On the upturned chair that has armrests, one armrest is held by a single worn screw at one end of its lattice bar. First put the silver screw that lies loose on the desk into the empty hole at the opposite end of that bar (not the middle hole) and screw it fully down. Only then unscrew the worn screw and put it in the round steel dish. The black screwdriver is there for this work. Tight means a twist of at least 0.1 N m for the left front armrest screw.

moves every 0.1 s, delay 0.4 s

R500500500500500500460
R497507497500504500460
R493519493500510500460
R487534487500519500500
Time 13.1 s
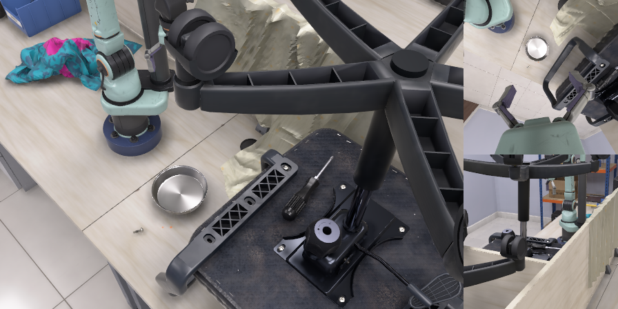C552 R473661429500600500600500500092e427625478

R482547481500526500460
R479555478500531500463
R477559476500533500500
R476560476500533500500
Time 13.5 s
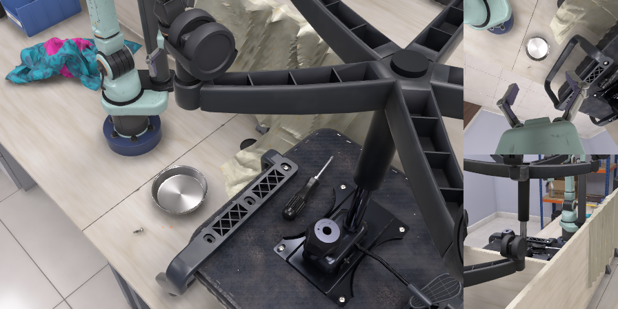C552 R471664428500600500600500494076e427625478

R476561476500533500500
R475561476500532500500
R476561475500532500500
R475561475499531500500
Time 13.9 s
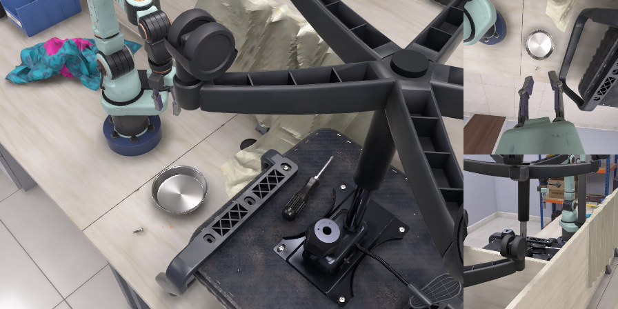C552 R464684419500600500590500457030e427625476

R476561475499530500500
R475561476499529500500
R476561475500528500500
R476561476500527500500
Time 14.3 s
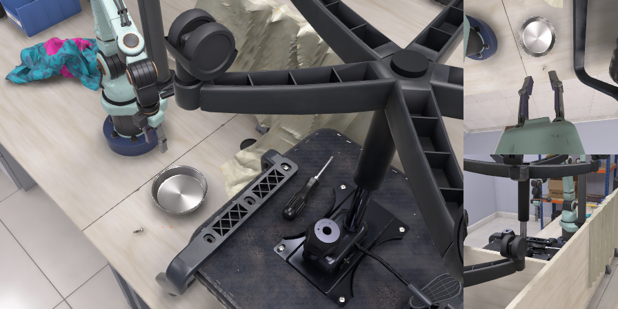C552 R456704411500600500570500428030e432626468

R477562476500527500500
R480563480500524500500
R484565484500519500500
R489560490499513500500
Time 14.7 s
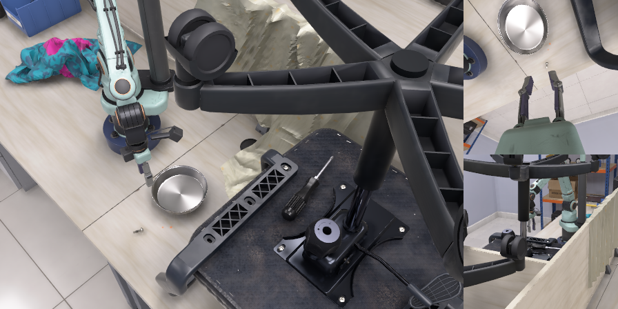C552 R448724403500600500543500410030e437630454

R494550494499508500500
R498534498
hold
R500507500500501500500
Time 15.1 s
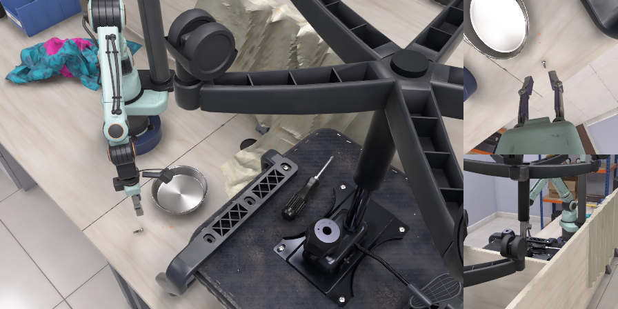C552 R443744398500600501521501402030e440639438

hold
hold
R500501500
R500507500500498500500
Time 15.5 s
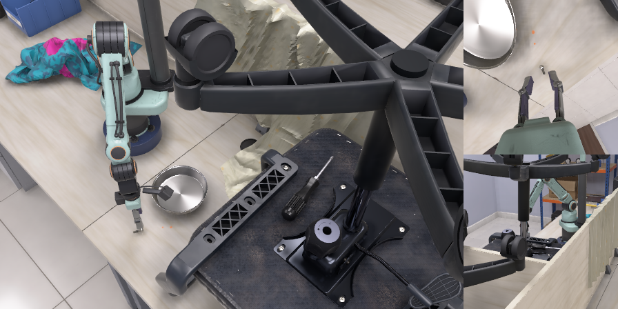C552 R442752397500600500518500402030e442644432

R501515499500496500500
R501523499500494500500e509516487
R501527499500493500500
R501527500499494500500
R500523500
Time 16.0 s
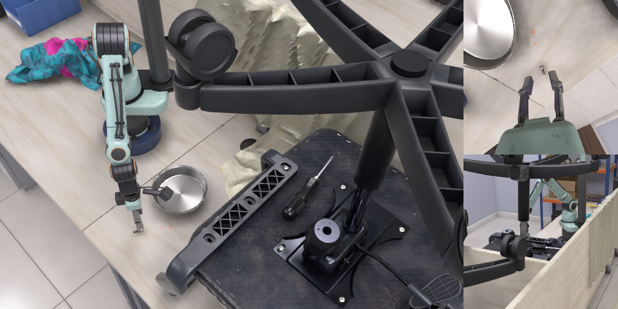C552 R442754397500600500518500402030e442646431

R500515500
R500508500
hold
hold
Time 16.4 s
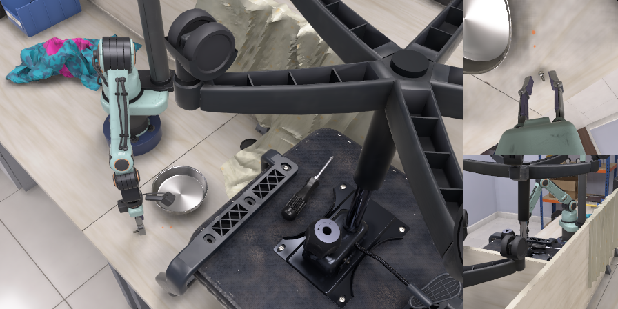C552 R442761397500600500524500403030e444650427

hold
hold
R500501500501500500500
R500502500
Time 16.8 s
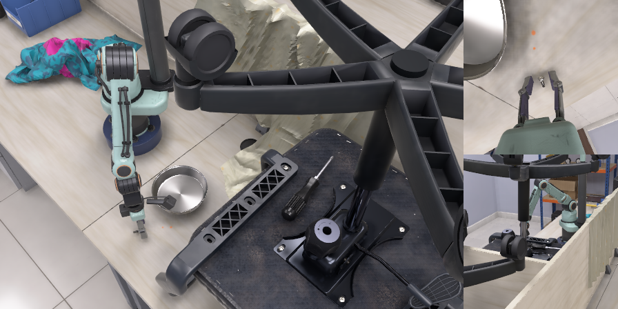C552 R442765397500600500526500403030e445653425

R500503500
R500504500
R500504500
R500504500
R500504500
R500500500
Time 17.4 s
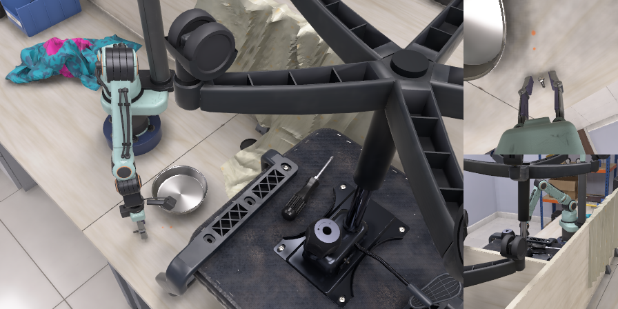C552 R442766397500600500526500403030e445654424

hold
hold
hold
hold
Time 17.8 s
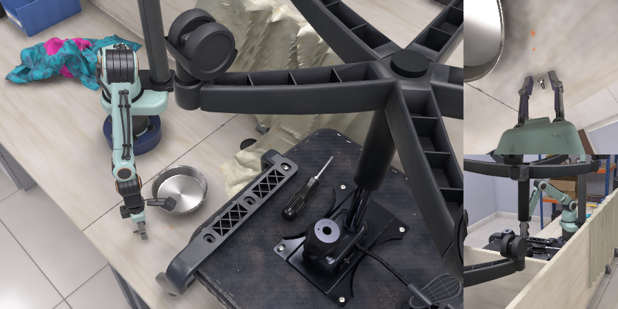C552 R442766397500600500526500403031e445654424

hold
R500500500500500500469
hold
hold
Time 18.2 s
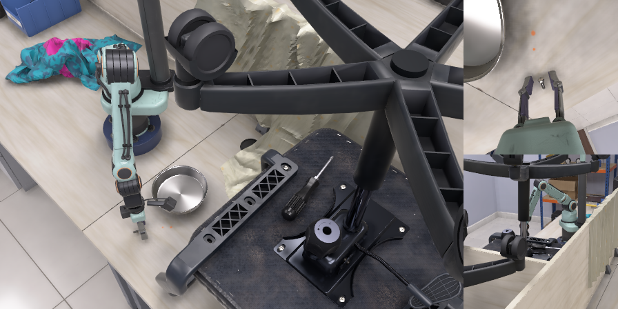C552 R442766397500600500526500403030e445654424

hold
hold
hold
hold
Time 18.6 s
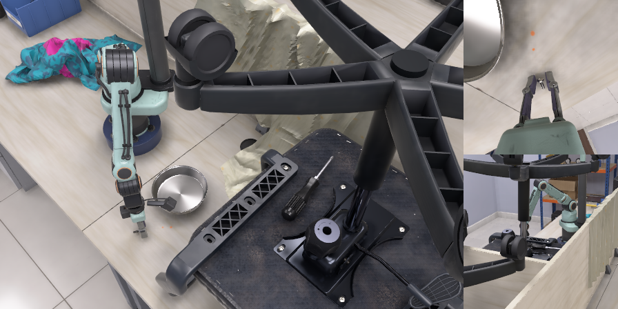C552 R442766397500600500526500403011e445654424

hold
R500492500
R500481500499501499500
R501463499498504496500
R503449498497507493500
R506439496495511487500
R509435495493514481500
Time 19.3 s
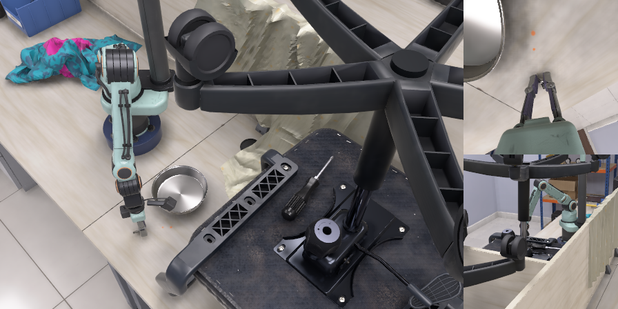C552 R442765397500600500526500403011e445652425

R511435494492518475500
R513436492490520471500
R515438491490521469500
R516438490489522467500
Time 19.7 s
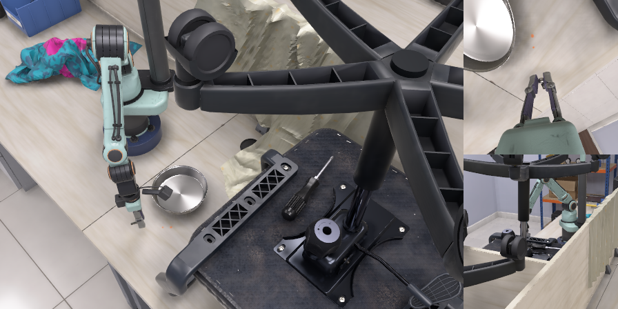C552 R444749396509599495517494402011e438640436

R516439490489522467500
R516439490489522466500
R517440488490522466500
R520441486490521466500
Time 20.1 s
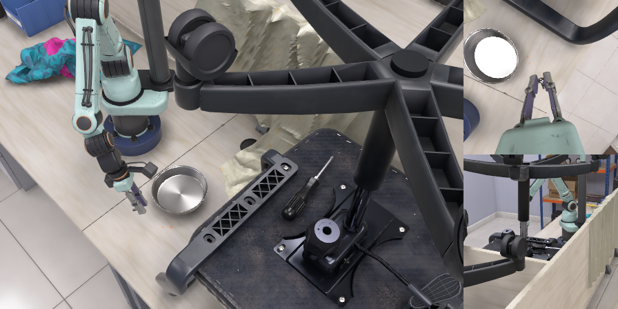C552 R448729393537591480492482402011e428632448

R525445480490520466500
R531451474490519466500
R538463467491515468500
R544476461492511471500
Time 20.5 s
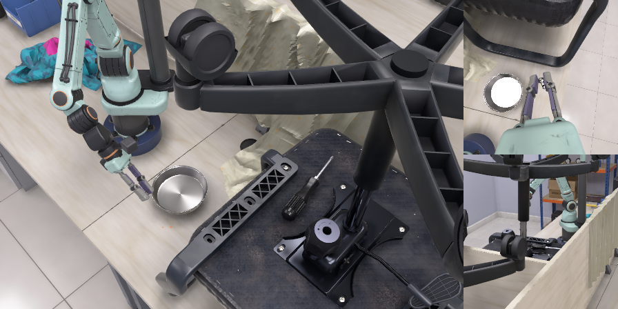C552 R452711390557572461464479409011e425629456

R548488457493508475500
R549496455494505479500
R547502457495503484500e521524455
R544506461496502490500
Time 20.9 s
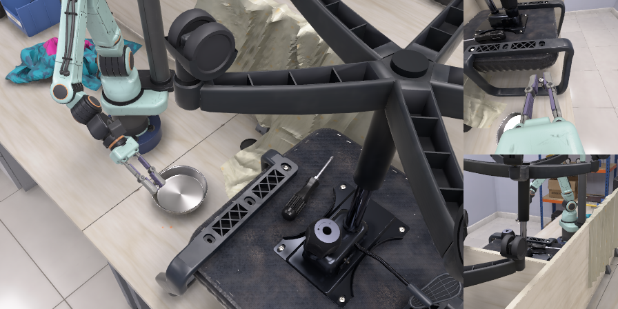C552 R463694381569540440438489422011e426629455

R536508468
R528508475498501498500
R518506484
hold
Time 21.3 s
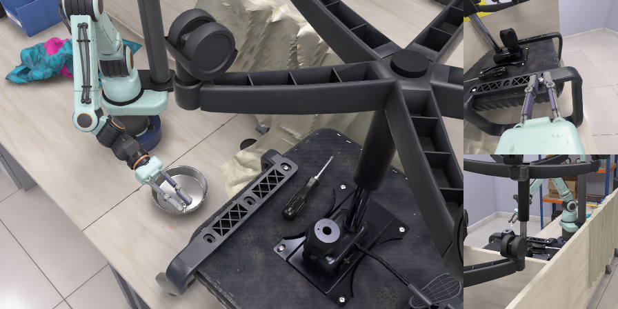C552 R478692367572520434433499426011e431636440

R504502497500500500500
hold
hold
hold
